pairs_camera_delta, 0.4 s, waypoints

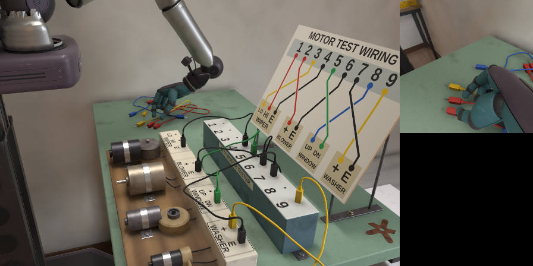R -137 -62 1180, -38 91 -16, -82 -25 52, 9, tips 15 30 124, 15 64 125, 6 44 74, -10 40 66, -22 39 59. Base. Camera 489, 0 -90 -43

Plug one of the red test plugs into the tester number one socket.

position x=-27 y=+28 z=+5 rotation rx=+1.5 ry=-3.3 rz=-2.4 grip=-1 thumb thumb_x=+0 thumb_y=+0 thumb_z=+0 index index_x=+0 index_y=+0 index_z=+0 middle middle_x=+0 middle_y=+0 middle_z=+0 ring ring_x=+0 ring_y=+0 ring_z=-1 little little_x=+0 little_y=+1 little_z=+0 | base forward=+0 left=+0 turn_left=+0.0
